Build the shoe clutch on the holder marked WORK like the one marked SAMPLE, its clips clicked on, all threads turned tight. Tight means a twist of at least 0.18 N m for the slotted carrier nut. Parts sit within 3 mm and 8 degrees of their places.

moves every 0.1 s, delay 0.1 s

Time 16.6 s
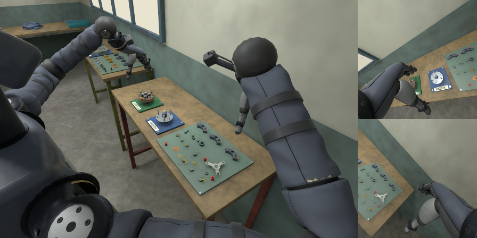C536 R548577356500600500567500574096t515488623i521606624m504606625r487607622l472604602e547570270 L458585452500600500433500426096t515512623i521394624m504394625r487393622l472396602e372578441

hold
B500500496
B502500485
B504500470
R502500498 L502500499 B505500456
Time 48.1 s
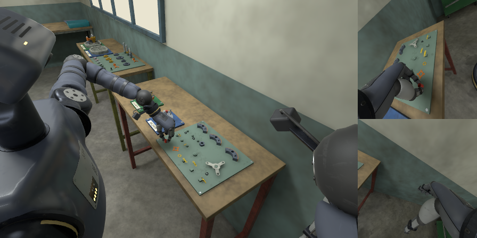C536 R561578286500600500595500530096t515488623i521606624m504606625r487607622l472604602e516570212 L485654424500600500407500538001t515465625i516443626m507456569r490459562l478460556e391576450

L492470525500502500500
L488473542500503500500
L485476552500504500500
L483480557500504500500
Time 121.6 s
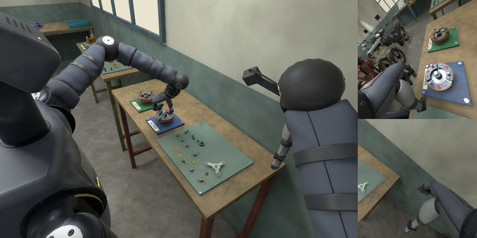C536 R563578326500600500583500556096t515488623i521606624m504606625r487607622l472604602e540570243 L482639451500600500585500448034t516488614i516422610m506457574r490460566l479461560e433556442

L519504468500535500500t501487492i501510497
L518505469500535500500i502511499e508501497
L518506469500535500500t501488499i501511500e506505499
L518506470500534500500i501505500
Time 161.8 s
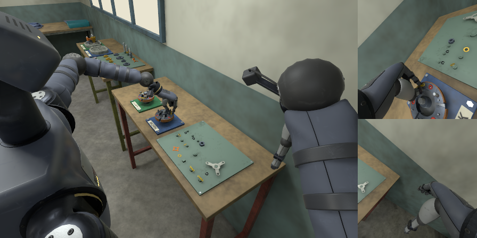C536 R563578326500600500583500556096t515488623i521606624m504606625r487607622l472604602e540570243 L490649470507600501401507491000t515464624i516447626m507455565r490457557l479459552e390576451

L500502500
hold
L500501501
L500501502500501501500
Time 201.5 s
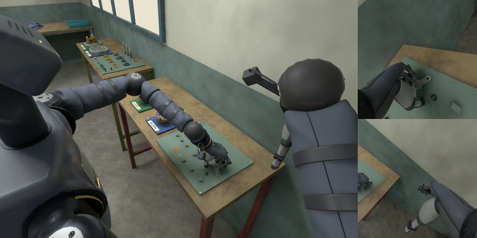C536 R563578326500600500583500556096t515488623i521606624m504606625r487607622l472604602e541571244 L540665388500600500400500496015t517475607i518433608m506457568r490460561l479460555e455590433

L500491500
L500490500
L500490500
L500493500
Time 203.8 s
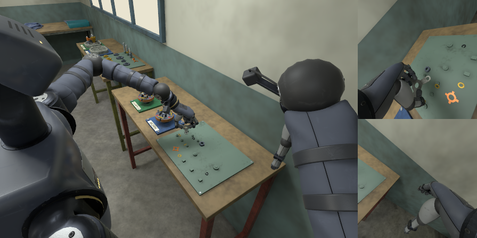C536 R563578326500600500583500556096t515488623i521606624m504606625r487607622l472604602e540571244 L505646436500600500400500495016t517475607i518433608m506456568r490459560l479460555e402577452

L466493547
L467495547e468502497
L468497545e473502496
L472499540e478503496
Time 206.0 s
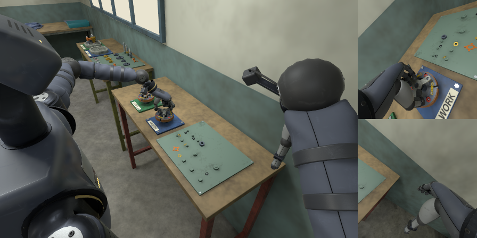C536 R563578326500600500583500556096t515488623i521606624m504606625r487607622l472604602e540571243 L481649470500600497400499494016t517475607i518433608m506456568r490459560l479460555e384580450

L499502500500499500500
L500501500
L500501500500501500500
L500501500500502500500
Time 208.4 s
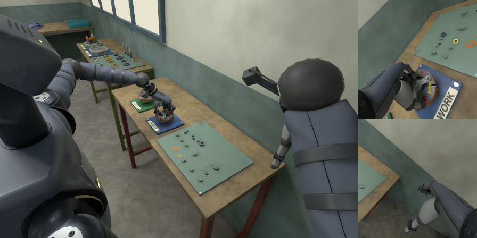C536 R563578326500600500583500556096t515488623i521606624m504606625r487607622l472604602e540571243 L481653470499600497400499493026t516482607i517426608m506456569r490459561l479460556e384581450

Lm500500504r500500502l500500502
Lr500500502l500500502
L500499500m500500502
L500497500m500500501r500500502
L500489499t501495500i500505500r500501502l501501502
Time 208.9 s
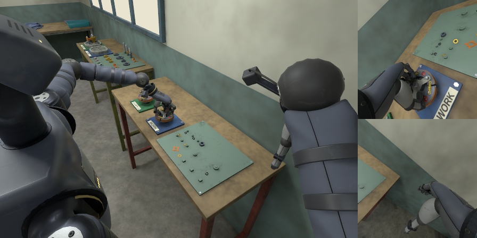C536 R563578326500600500583500556096t515488623i521606624m504606625r487607622l472604602e540571243 L481653470499600497400499493026t516481607i516424608m506456574r490459564l478460558e384581450

L500477498
L503475485i501506500
L510482465500499500500i500504500
L515494450501498500500i500503500e506494501
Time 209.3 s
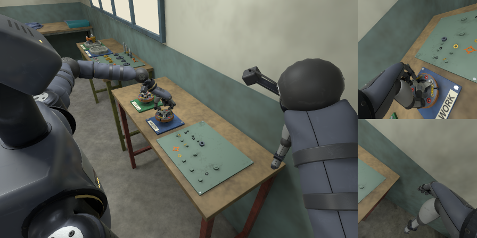C536 R563578326500600500583500556096t515488623i521606624m504606625r487607622l472604602e540571243 L481645468500600497400499493019t517477607i517429608m506456574r490460566l479461560e382580450

L517504443501498500500t500503500e511493502
L517510441501498500500t500500499i501503499l500500499
L517514441500498500500t500498500i500500499l500500499
L517517442500498500500t500497499i500502499
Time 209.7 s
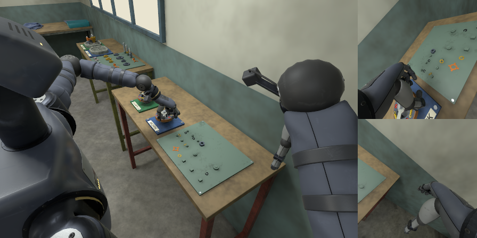C536 R563578326500600500583501556096t515488623i521606624m504606625r487607622l472604602e541572244 L488646444500600499400499491018t517478607i517432608m506456574r490460566l479461560e387578451

L516519443500497500500t500495498i500504498m500500497r500499498l500500498
L515517447500497499500t500499500i500499500m500500501r499500500l500500501
L514516453501498499500m500500501r500500501l500500501
L511515464
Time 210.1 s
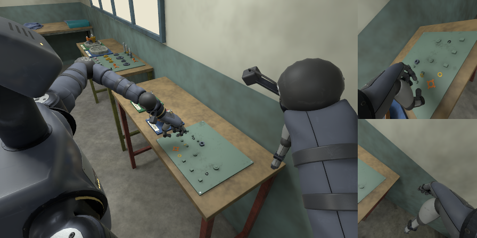C536 R563578326500600500583500556096t515488623i521606624m504606625r487607622l472604602e541571244 L495653420500600500401500487012t517473605i518435606m506456572r490460565l479461558e402581452

L507516476
L503513488
L501507496
L500503499
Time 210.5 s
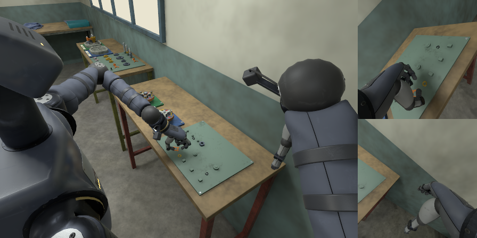C536 R563578326500600500583500556096t515488623i521606624m504606625r487607622l472604602e541572244 L499660408500600500401500487015t517474606i517432607m506456574r490460566l479461560e413586451

hold
hold
hold
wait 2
Re499495497 L503505499e505499499
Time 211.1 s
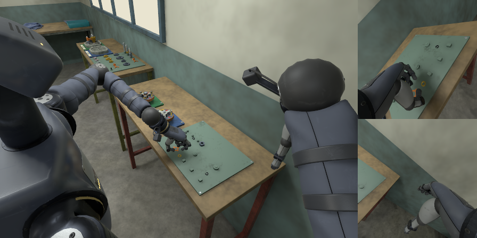C536 R563578326500600500583500556096t515488623i521606624m504606625r487607622l472604602e541572244 L499661408500600500401500487015t517474606i517432607m506456574r490460566l479461560e413587451

L506510497
L505512496
L503511497
L502508500
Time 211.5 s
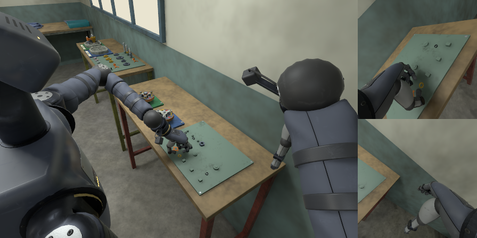C536 R563578326500600500583500556096t515488623i521606624m504606625r487607622l472604602e540570243 L501664407500600500401500487015t517474606i517432607m506456574r490460566l479461560e416588451

L500508500
L500506500
L500504500
hold
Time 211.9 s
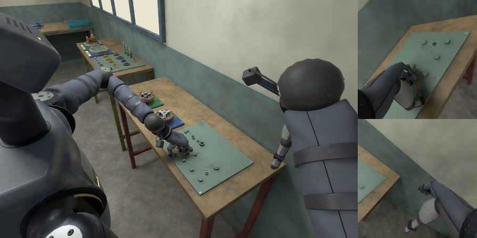C536 R563578326500600500583500556096t515488623i521606624m504606625r487607622l472604602e540570243 L501667407500600500401500487015t517474606i517432607m506456574r490460566l479461560e417590450

hold
Lt501496500i500503501
Lt501495500i500504501
Li500504501
Li500505500
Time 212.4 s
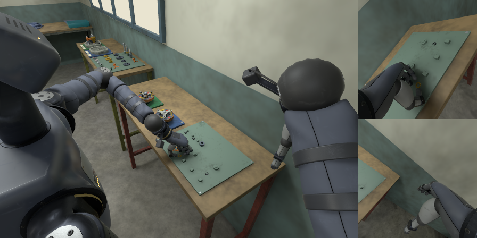C536 R563578326500600500583500556096t515488623i521606624m504606625r487607622l472604602e540570243 L501668407500600500401500487010t518471606i517434608m506456574r490460566l479461560e417591450

Li501505500
Lt500499500i501505500
Lt500498500i501504500
Lt500497500i500504500
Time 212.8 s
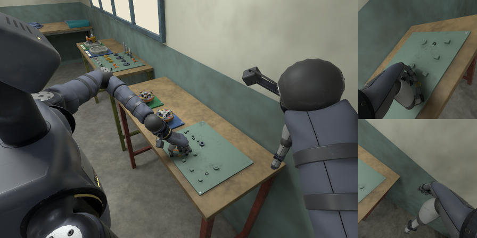C536 R563578326500600500583500556096t515488623i521606624m504606625r487607622l472604602e540570243 L501668407500600500401500487006t518469606i518440607m506456574r490460566l479461560e417591450

Lt500497500i500504500
Lt500499499i500501499m500500499r500500499
Lt501497498i501504498m500500497r500500497l500500498
Ll501500497
Lt500495498i500505498m500500497r500500497
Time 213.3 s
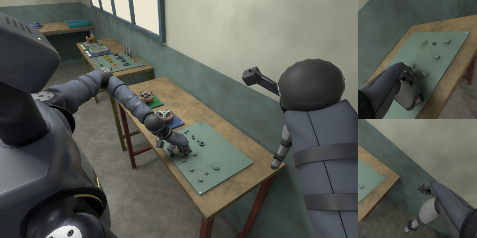C536 R563578326500600500583500556096t515488623i521606624m504606625r487607622l472604602e540570243 L501668407500600500401500487005t518468606i518440607m506456573r490460565l479461559e417591450

L500499500m500500497r500500497l501499497
L500497500i501505498m500500497
L500494500m500500497r500500497l500500498
L500491500t500497498i501504498m500500497r500500497l500500498
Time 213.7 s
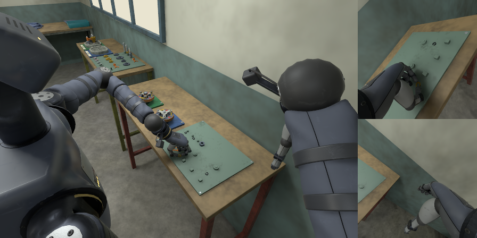C536 R563578326500600500583500556096t515488623i521606624m504606625r487607622l472604602e540570243 L501667407500600500401500486004t518468607i518440608m506456569r491460561l479460555e417590450

L500490500t500498499i500503499m500500497r499499498
L500491500m500500499l500499499
L500494500
L500496500m500500501r500499501l500500501
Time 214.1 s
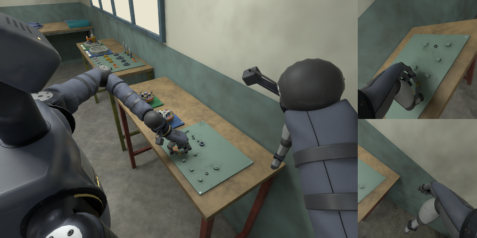C536 R563578326500600500583500556096t515488623i521606624m504606625r487607622l472604602e540570243 L501663407500600500401500487004t518468607i518440608m506456566r490459559l479460554e416588451

hold
hold
hold
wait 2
L499487502
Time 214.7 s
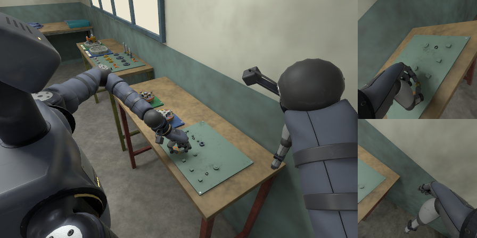C536 R563578326500600500583500556096t515488623i521606624m504606625r487607622l472604602e540570243 L501662407500600500401500487004t518468607i518440608m506456567r490459560l478460555e416588451

L497475507500499500500e492484502
L491473522e477480504
L484478538500499500500e463483504
Re500500500 L479483549499498500500e454486502
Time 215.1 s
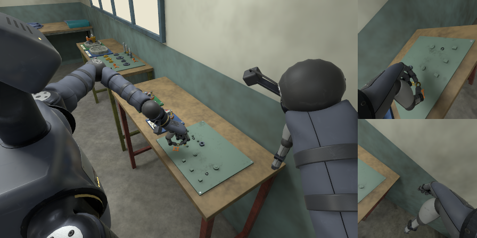C536 R563578326500600500583500556096t515488623i521606624m504606625r487607622l472604602e540570243 L499653413500600501401500485004t518468607i518440608m506456567r490459560l478460555e411582452

L477486553
L477486554500498500500
L478487554
L478489554500498501500
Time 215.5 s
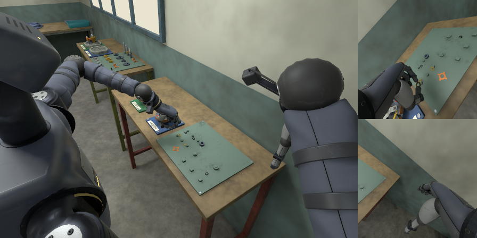C536 R562578326500600500583500556096t515488623i521606624m504606625r487607622l472604602e540570243 L489647436500600500402500482004t518468607i518440608m506456567r490459560l478460555e391578451

L477491555
L477494555501499500500
L478497553501499500500
L480500547
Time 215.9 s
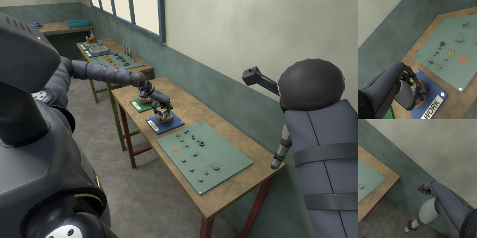C536 R563578326500600500583500556096t515488623i521606624m504606625r487607622l472604602e540570243 L479643460500600500402500480004t518468607i518440608m506456567r490459560l478460555e378579448

L484503539500499500500i501504498
Re500501500 L489509526t500497498i501505497m500499499r500499499l500500499e499499500
L494514514r500499498l500499498
L498510506m500499498
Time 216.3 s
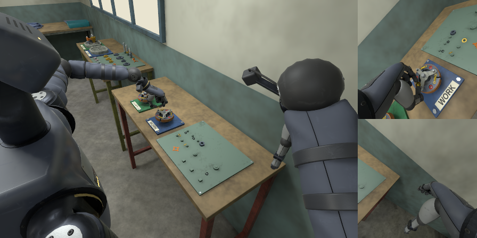C536 R563578326500600500583500556096t515488623i521606624m504606625r487607622l472604602e540571243 L472647475500600500402500479005t518468607i518440608m506456566r490458559l478460554e375579447

L499506501t500499499i501503499m500500499
Lm500501501r500500501l501500501
Lr500501501
Li500503498m500500502r500501502l501501502
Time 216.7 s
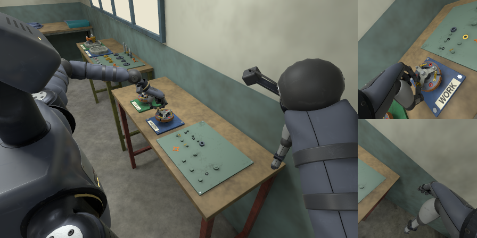C536 R563578326500600500583500556096t515488623i521606624m504606625r487607622l472604602e540570243 L472648476500600500402500479004t518468607i519440608m506456566r490458559l479459554e375579448

hold
hold
L500500500
L500501500
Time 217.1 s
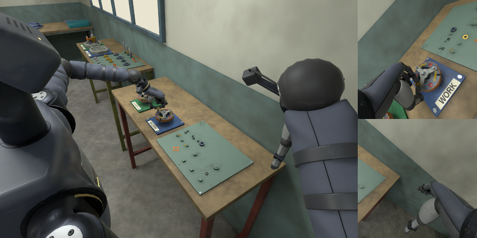C536 R563578326500600500583500556096t515488623i521606624m504606625r487607622l472604602e540570243 L472648476500600500402500479005t518468607i518440608m506456567r490459560l479460555e375579448

L501502500
L500503499
L500503499
L500503500
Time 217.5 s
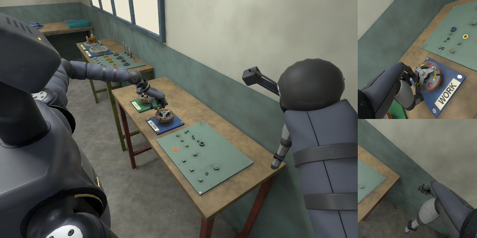C536 R563578326500600500583500556096t515488623i521606624m504606625r487607622l472604602e540570243 L472649475500600500402500479005t518468607i518440608m506456567r490459560l479460555e376579448

L500503500
L499504500
L500504500
L500504500
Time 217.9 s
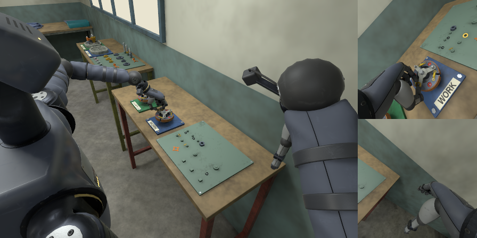C536 R563578326500600500583500556096t515488623i521606624m504606625r487607622l472604602e540570243 L472651476500600500402500479005t518468607i518440608m506456567r490459560l479460555e376580448

hold
hold
hold
hold
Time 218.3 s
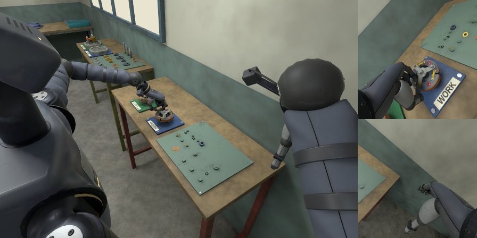C536 R563578326500600500583500556096t515488623i521606624m504606625r487607622l472604602e540570243 L472651476500600500402500479005t518468607i518440608m506456567r490459560l479460555e376580448

hold
Li500501500
Lt500501500i500499500
Lt500503500i500498500
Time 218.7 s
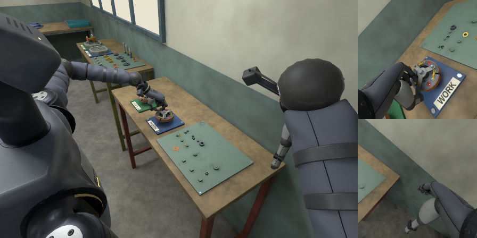C536 R563578326500600500583500556096t515488623i521606624m504606625r487607622l472604602e540570243 L472651476500600500402500479005t518468607i518440608m506456567r490459560l479460555e376580448

Lt500504500i500496500
Li499496500m500500502r500500502l500500502
Lt500501500i499497500m500501505
Lr500500503
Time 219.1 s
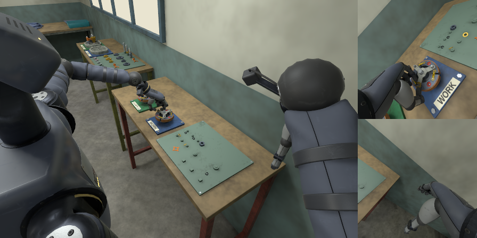C536 R563578326500600500583500556096t515488623i521606624m504606625r487607622l472604602e540570243 L472651476500600500402500479010t518471606i518436608m506456568r490459561l479460556e376580448

Li500499500m500500504l500500502
L500498500r500500502
L500494499t500503500i500497500m500500502r500500502l500500502
L501484498500499500500t499503500
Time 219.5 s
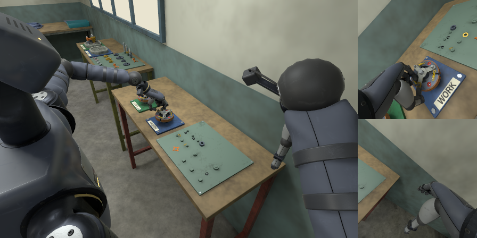C536 R563578326500600500583500556096t515488623i521606624m504606625r487607622l472604602e540570243 L472650476500600500402500479011t518472607i518434608m506456573r490459564l478460558e376580448

L504477493500498500500r500501501l500501501
L514482478500494500500r500501501
L524491462500490500500
L529499453500487501500
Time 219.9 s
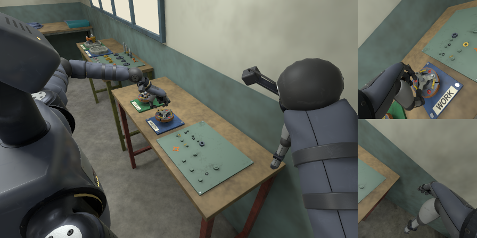C536 R562577326500600500583500556096t515488623i521606624m504606625r487607622l472604602e540570243 L478643466500600500404500471015t517474607i517432608m506457574r490460566l478461559e377578448

L532504450500485500500e532493508
L532509450500483500500
L531511451500483500500
L530515452500484500500
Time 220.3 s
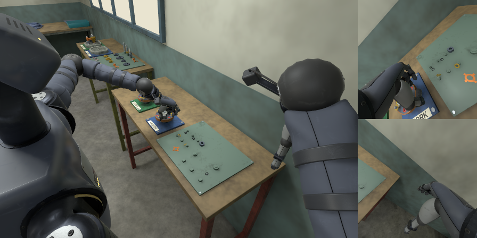C536 R563578326500600500583500556096t515488623i521606624m504606625r487607622l472604602e540571243 L492646445499600500414500449015t517474607i517432608m506457574r490460566l478461559e395577452

L529518454500485499500
L526518459499487499500e556509496
L521517466499490499500
L514517477500494500500
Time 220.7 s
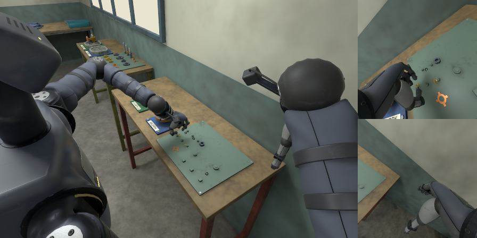C536 R563578326500600500583500556096t515488623i521606624m504606625r487607622l472604602e540570243 L502653429500600500424500435015t517474607i517432608m506457574r490460566l478461559e413580451

L508516486500497500500
L504510494
L501504499
L500501500
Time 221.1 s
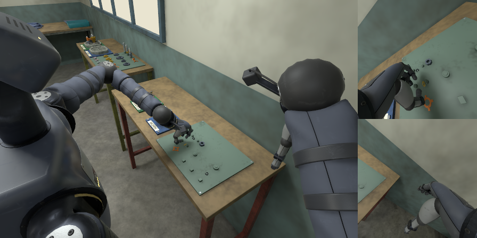C536 R563578326500600500583500556096t515488623i521606624m504606625r487607622l472604602e540570243 L505659423500600500427500432015t517474607i517432608m506457574r490460566l478461559e423584449

hold
hold
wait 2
L499502501495500494500
L500504503489500488500
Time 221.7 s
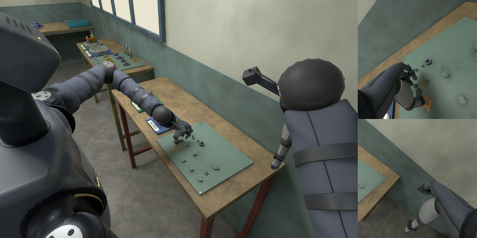C536 R563578326500600500583500556096t515488623i521606624m504606625r487607622l472604602e540570243 L506659423503600497427501432015t517474607i517432608m506457574r490460566l478461559e421585450

L499505504487500485500
L499504504487500484500
L500505503486500484500e470510502
L501506503487500486500
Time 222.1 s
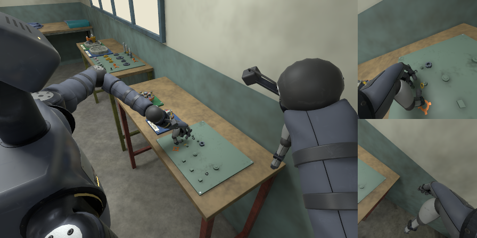C536 R562578326500600500583500556096t515488623i521606624m504606625r487607622l472604602e540570243 L506661424523595480427503431015t517474607i517432608m506457574r490460566l478461559e410589451

L502507501492500492500
L503508498
L503508497500500499500
L502507497
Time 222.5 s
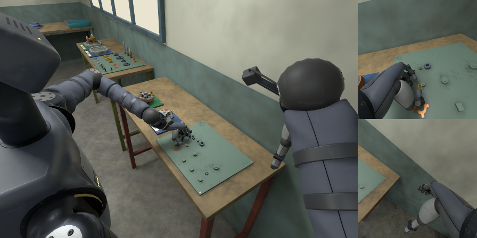C536 R563578326500600500583500556096t515488623i521606624m504606625r487607622l472604602e540570243 L508664423533590471428504431015t517474607i517432608m506457574r490460566l478461559e405593451

L502505498
L501504499t501496500i500504500
L501502500t501495500i501505500
hold
